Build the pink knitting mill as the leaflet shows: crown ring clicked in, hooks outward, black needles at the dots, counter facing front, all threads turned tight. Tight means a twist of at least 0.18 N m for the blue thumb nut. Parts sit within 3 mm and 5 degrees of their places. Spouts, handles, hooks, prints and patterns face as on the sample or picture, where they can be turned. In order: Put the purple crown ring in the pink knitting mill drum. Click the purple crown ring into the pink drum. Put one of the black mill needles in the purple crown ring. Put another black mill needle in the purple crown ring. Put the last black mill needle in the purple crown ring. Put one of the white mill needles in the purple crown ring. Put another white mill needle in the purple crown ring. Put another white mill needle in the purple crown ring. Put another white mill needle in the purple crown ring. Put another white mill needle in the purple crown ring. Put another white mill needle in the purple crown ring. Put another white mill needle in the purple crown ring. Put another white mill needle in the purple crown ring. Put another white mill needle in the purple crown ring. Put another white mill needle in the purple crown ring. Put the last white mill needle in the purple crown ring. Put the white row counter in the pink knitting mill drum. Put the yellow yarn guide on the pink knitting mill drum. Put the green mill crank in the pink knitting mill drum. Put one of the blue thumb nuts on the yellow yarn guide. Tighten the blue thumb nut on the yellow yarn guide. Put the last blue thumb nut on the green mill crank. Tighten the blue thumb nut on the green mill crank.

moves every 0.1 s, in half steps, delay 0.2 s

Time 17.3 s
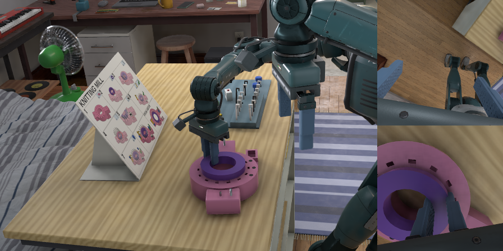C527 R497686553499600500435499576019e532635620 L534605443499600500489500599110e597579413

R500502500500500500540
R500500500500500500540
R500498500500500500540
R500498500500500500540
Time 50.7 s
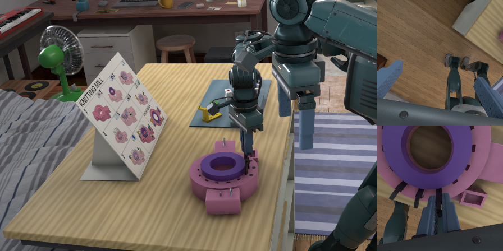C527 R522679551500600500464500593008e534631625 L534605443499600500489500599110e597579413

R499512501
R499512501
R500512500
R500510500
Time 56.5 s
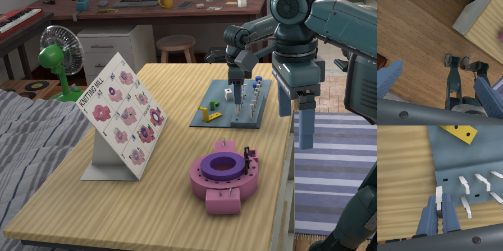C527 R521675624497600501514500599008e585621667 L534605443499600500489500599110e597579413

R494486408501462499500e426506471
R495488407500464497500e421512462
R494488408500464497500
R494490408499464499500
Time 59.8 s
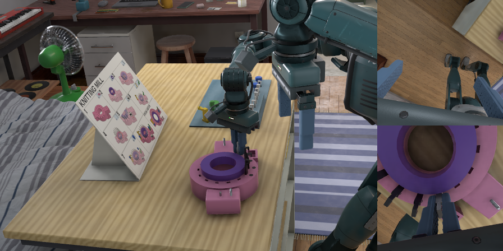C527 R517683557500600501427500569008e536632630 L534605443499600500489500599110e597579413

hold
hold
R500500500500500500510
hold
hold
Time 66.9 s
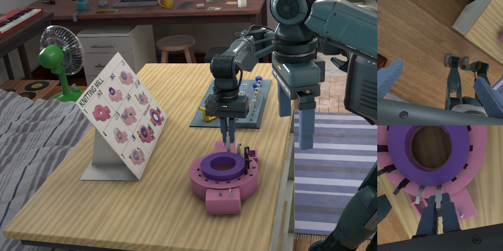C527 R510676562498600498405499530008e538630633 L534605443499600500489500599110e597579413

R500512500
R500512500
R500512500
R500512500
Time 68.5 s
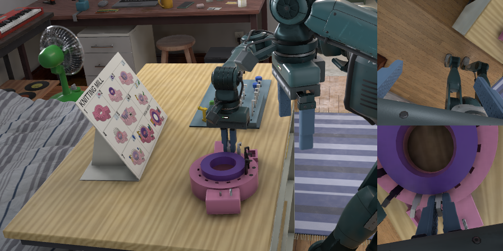C527 R510684562498600498405499530014e539634633 L534605443499600500489500599110e597579413

hold
hold
hold
R500484500e497484500
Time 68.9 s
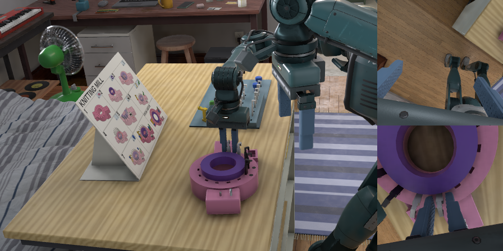C527 R510684562498600498405499530018e539634633 L534605443499600500489500599110e597579413

R500462503500502500500
R503434511500510500500
R508420526501520499500
R515438562501538499500
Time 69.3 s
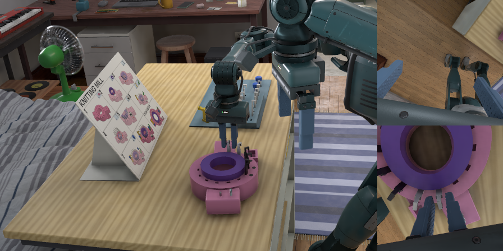C527 R510676563498600498406499533018e539629634 L534605443499600500489500599110e597579413

R518472594500554500500
R519492611500560500500
R520504609500560500500
R522508611501562499500
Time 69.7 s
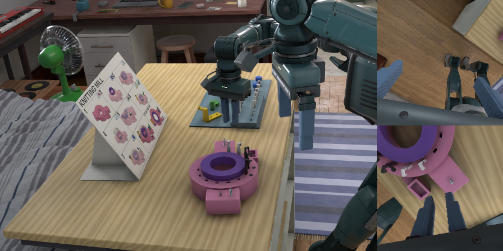C527 R514668581498600499423499564018e549625647 L534605443499600500489500599110e597579413

R520506609500562500500
R520506612500562500500
R520508609500560500500
R519508608500560500500
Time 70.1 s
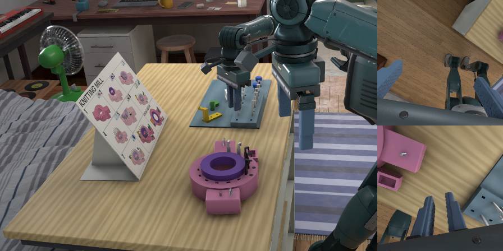C527 R518669602497600499456499590018e564624658 L534605443499600500489500599110e597579413

R519510608500560500500
R520524604500560500500
R516542593500556500500
R507560558501538501500
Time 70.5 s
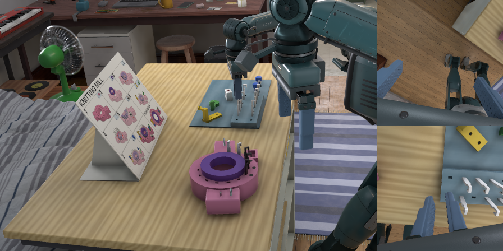C527 R522671626497600500500500600018e584620667 L534605443499600500489500599110e597579413

R501570523501516501500
R499560504500504500500
R499544501
R500522500
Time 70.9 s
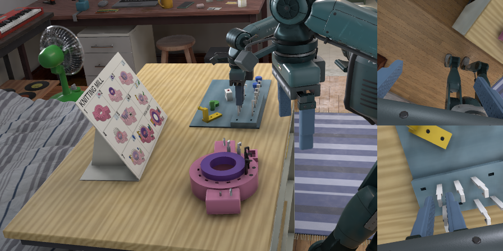C527 R524684636497600501523500597018e593618668 L534605443499600500489500599110e597579413

R500506500
hold
hold
R500500500500500500489
hold
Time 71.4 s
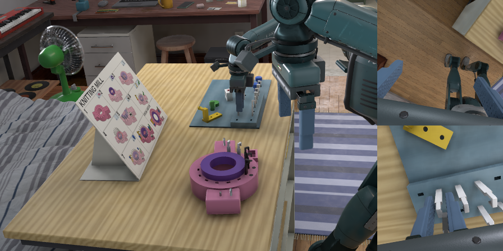C527 R524689636497600501523500597018e592619668 L534605443499600500489500599110e597579413

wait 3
R500500500500500500497
hold
hold
R500488500
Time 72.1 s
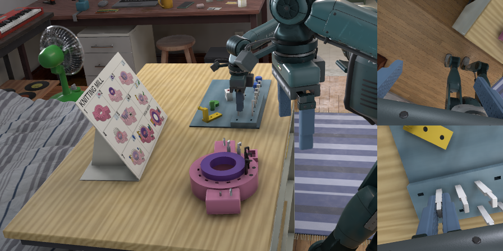C527 R524689636497600501523500597008e592619668 L534605443499600500489500599110e597579413

R501476499
R501466499
R500460497500496500500
R496452483501482499500
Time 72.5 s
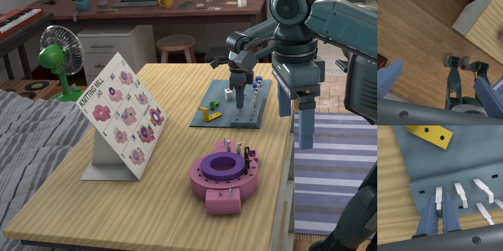C527 R524684636497600501523500597008e593618668 L534605443499600500489500599110e597579413

R491446462501466499500
R484456440501450499500
R479470425501442499500
R476482416501438499500e427514483
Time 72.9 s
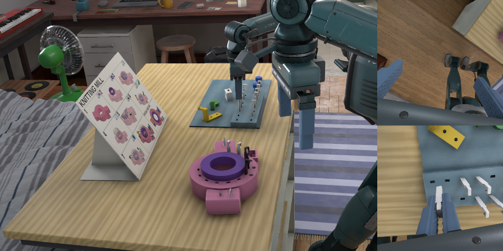C527 R522675631497600501506499600008e590619668 L534605443499600500489500599110e597579413

R474488415501436499500e422510476
R474490415501438499500
R474490415501440499500
R474490415500438500500
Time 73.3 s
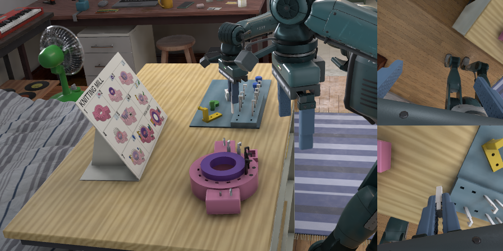C527 R517671613498600501459498591008e575622664 L534605443499600500489500599110e597579413

R474488415500438500500
R476488414501438499500
R474490415501438499500
R474490415499438499500
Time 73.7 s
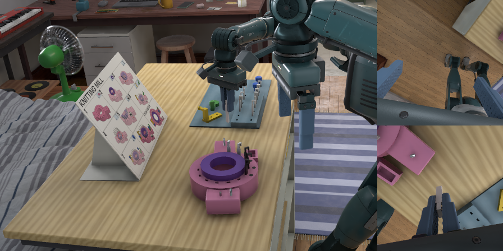C527 R512668594498600501423498563008e559624655 L534605443499600500489500599110e597579413

R474490415499438499500
R476496414500438500500
R476506416500440500500
R478528435500448500500
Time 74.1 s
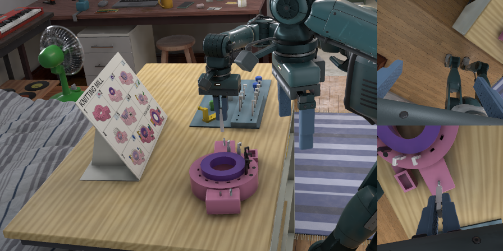C527 R506666575499600501402499521008e544625642 L534605443499600500489500599110e597579413

R483546456500460500500
R492542479500480500500
R498528493
R499514499
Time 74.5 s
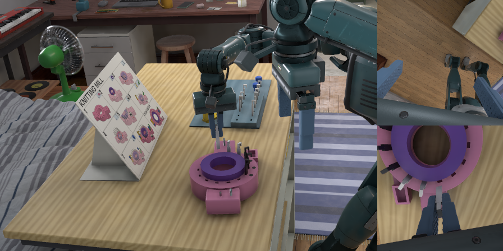C527 R502673563500600501401500486008e536628630 L534605443499600500489500599110e597579413

R500506500500500500500
hold
hold
hold
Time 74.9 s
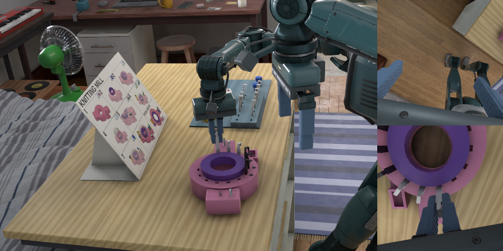C527 R502675562499600501401500486008e535629629 L534605443499600500489500599110e597579413

R500502500
R500506500
R500510500
R500512503e502496504
R500512503
R500510500
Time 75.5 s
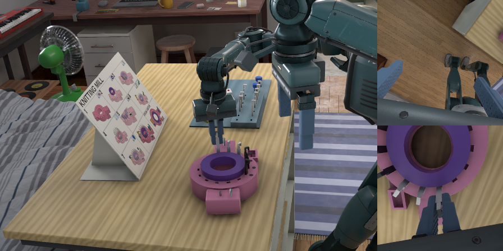C527 R502677562499600501401500486008e535630629 L534605443499600500489500599110e597579413

R500512500
R500512500
R500512500
R500512500
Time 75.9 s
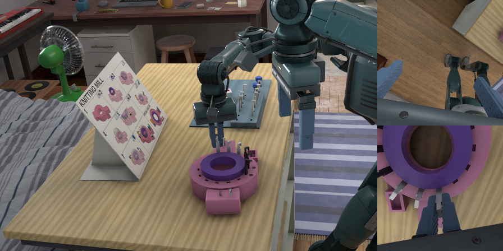C527 R502679563499600501401500486008e536630629 L534605443499600500489500599110e597579413

R500512500
R500510500
R500510500
R500512500
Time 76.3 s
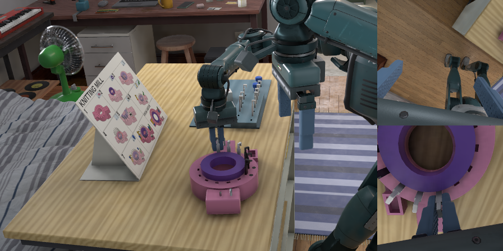C527 R502682563499600501401500486008e536631629 L534605443499600500489500599110e597579413

hold
R500504500
hold
hold
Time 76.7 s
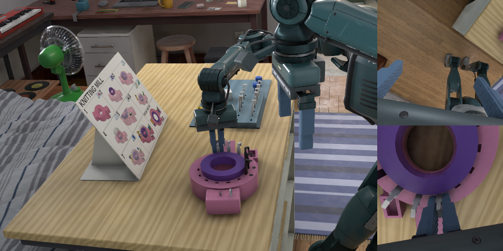C527 R502684563499600501401500486008e536632629 L534605443499600500489500599110e597579413

R500500500500500500510
hold
hold
hold
hold
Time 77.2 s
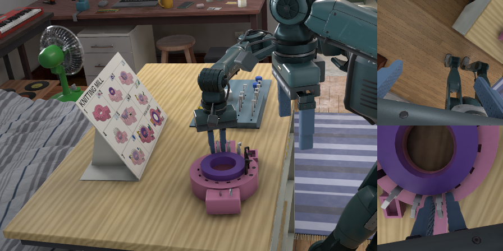C527 R502684563499600501401500486018e536632629 L534605443499600500489500599110e597579413

hold
R500486500
R501466501
R504440504500506500500
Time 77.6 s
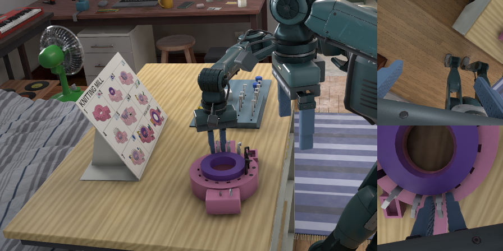C527 R502684563499600501401500486018e536632629 L534605443499600500489500599110e597579413

R509424514500516500500
R521438540500536500500
R530464565499554501500
R537484579499562501500
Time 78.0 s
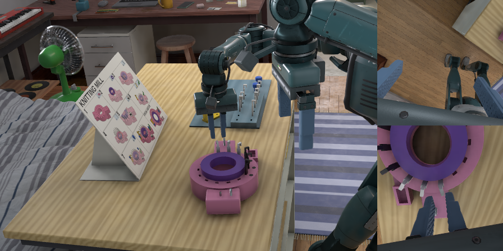C527 R503670565499600501400499494018e536627630 L534605443499600500489500599110e597579413

R540498581500562500500
R538504583500562500500
R538506583500562500500
R540506584500564500500
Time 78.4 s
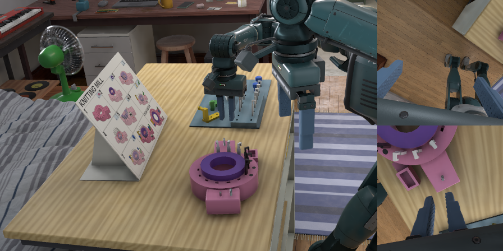C527 R512668584498600501410498545018e550625648 L534605443499600500489500599110e597579413

R540506581499562501500
R538506580499562501500
R537506582500562500500
R538506583500562500500
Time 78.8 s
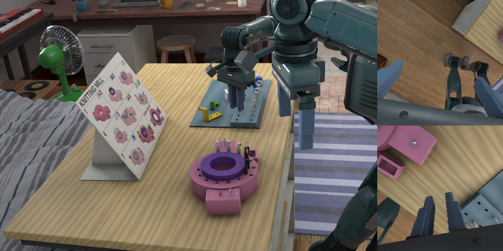C527 R521669602497600501441498581018e568623661 L534605443499600500489500599110e597579413

R537506582499560501500
R538508583499562501500
R538512580499562501500
R534530573500562500500
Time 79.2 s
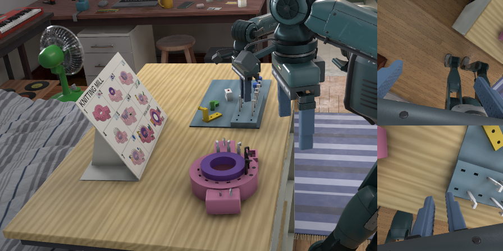C527 R528670618497600501478499598018e584620666 L534605443499600500489500599110e597579413

R527546562500556500500
R515560540500534500500
R502564515499512501500
R499554501
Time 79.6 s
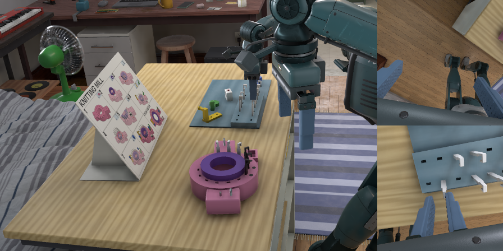C527 R535678633497600501521499598018e601615669 L534605443499600500489500599110e597579413

R500538500
R500520500
hold
hold
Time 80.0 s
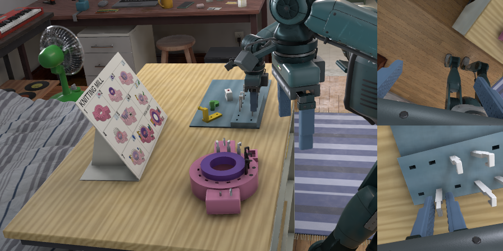C527 R535688634497600501523500597018e601615669 L534605443499600500489500599110e597579413

hold
R500498500500500500489
hold
R500500500
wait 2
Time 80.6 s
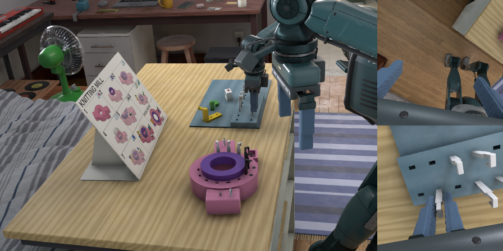C527 R535688634497600501523500597009e601615669 L534605443499600500489500599110e597579413

R500500500500500500497
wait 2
R500490500
R500478500
R500468500e507506501
R500460497500498500500
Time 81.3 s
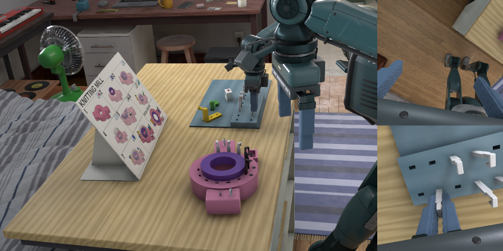C527 R535687634496600501523500597008e601615669 L534605443499600500489500599110e597579413

R494452486501484499500
R487446472501466499500
R476454452501450499500
R467466438501442499500
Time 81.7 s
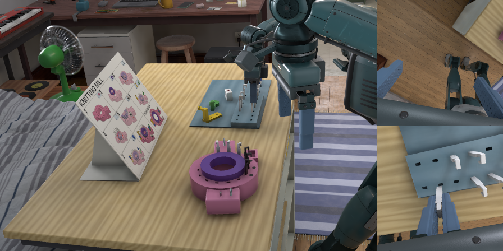C527 R534679632497600501518499598008e601616669 L534605443499600500489500599110e597579413

R462474431501438499500
R461480430501438499500
R461484427501436499500
R459484429501436499500
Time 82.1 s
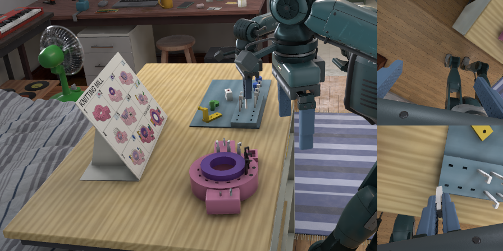C527 R528671620497600501478498597008e588619667 L534605443499600500489500599110e597579413

R461484430501438499500
R461484430500440500500e423504463
R461484430500438500500
R461484430501438499500
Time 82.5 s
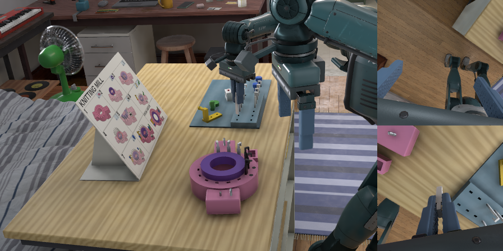C527 R518667603498600501430498572008e564623659 L534605443499600500489500599110e597579413

R462486428501438499500
R461486430500438500500
R461488430499438499500
R461490427499438499500
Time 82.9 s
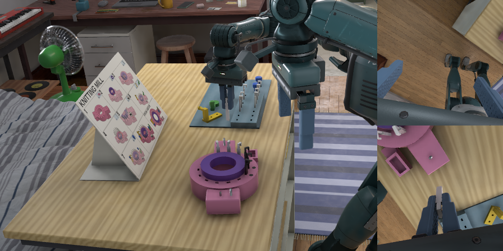C527 R510663587499600501405498533008e549624647 L534605443499600500489500599110e597579413

R459496426500438500500
R458504427500436500500
R461518433500438500500
R466534440500438500500
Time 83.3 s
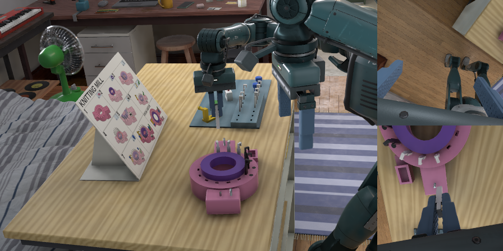C527 R502662573500600501400500492008e540623636 L534605443499600500489500599110e597579413

R475550459500450500500
R486556477499466501500
R494546492499482501500
R499530499
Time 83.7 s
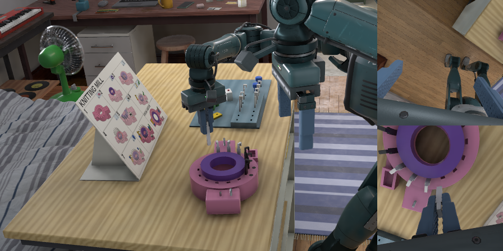C527 R495670560500600501415501448008e532627624 L534605443499600500489500599110e597579413

R500514500
hold
hold
hold
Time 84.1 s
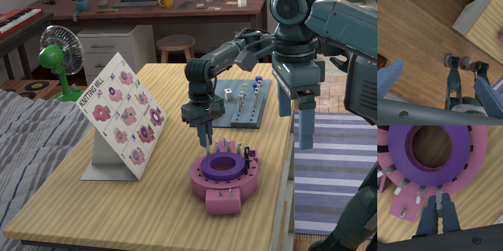C527 R494676559500600500417500444008e533629624 L534605443499600500489500599110e597579413

R500502500
R500506500
R500510500
R499510501
R499512501
R500512500
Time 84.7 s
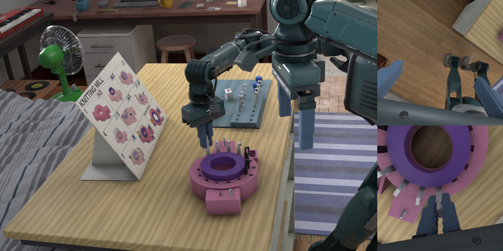C527 R494677559500600500417500444008e533630624 L534605443499600500489500599110e597579413

R500512500
R500512500
R500512500
R500510500
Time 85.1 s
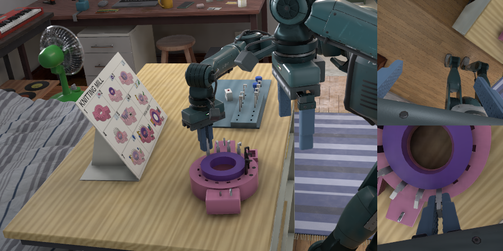C527 R494679560500600500417500444008e533631624 L534605443499600500489500599110e597579413

R500510500
R500512500
R500512500
R500510500
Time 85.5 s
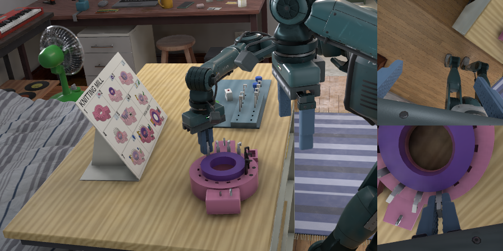C527 R494682560500600500417500444008e533632624 L534605443499600500489500599110e597579413

R500506500
hold
hold
R500502500500500500510
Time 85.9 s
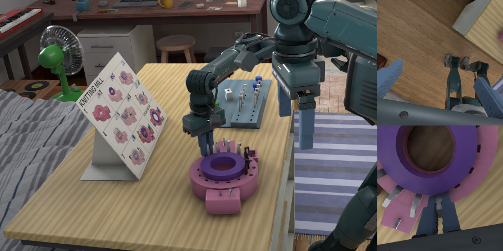C527 R494684560500600500417500444008e533633624 L534605443499600500489500599110e597579413

hold
R500500500
hold
hold
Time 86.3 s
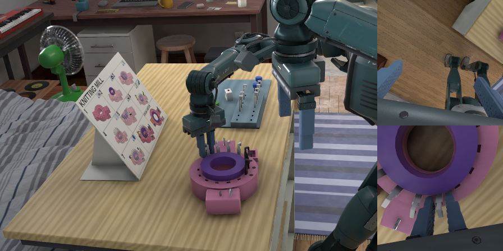C527 R494684560500600500417500444018e533633624 L534605443499600500489500599110e597579413

hold
hold
R500484500
R501466501
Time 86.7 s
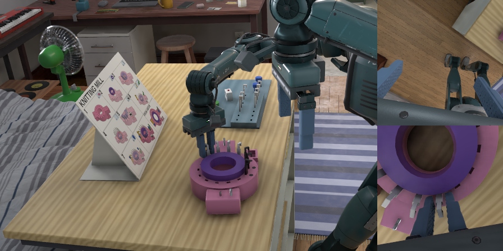C527 R494684560500600500417500444018e533633624 L534605443499600500489500599110e597579413

R505440507500498500500
R509422516500494500500
R520436547500486500500
R531464579500480500500
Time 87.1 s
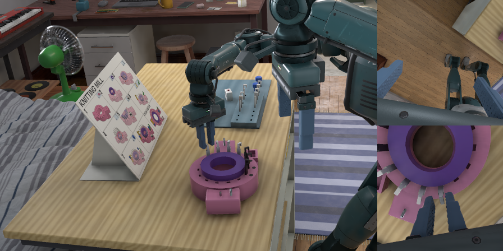C527 R495674561499600500418500443018e533630624 L534605443499600500489500599110e597579413

R535488596500476500500
R537500600500476500500
R536504597500476500500
R535506596501476501500
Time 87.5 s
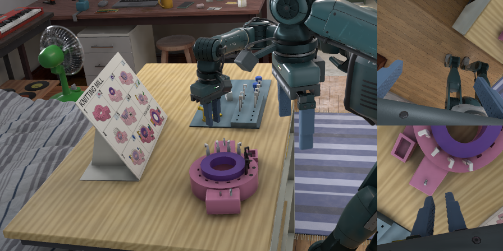C527 R501668578499600500428499431018e541626637 L534605443499600500489500599110e597579413

R536506597503476500500
R536506597503476500500e581486559
R537506600501476499500e589484556
R536506597500476500500
